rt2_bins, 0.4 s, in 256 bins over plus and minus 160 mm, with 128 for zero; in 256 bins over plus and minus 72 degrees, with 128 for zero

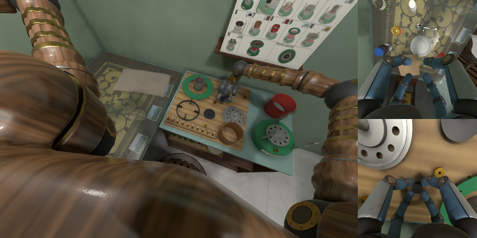R 719 -93 790, 0 0 -100, 58 81 0, 34, tips 0 -27 179, 27 0 179, 0 27 179, -27 0 179. L -7 733 1210, 0 0 -100, 88 -47 0, 50, tips 0 35 179, 35 0 178, 0 -35 178, -34 0 178. Base. Camera 93 25 1559, 39 16 -91, 37 -93 0

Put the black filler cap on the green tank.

0 128 128 128 128 128 128 238 128 130 127 125 128 126 128 125 126 131 128 126 128 128 128 128 128 128 189 128 128 128 128 128 128 128 128 128 128 128 128 128 128 128
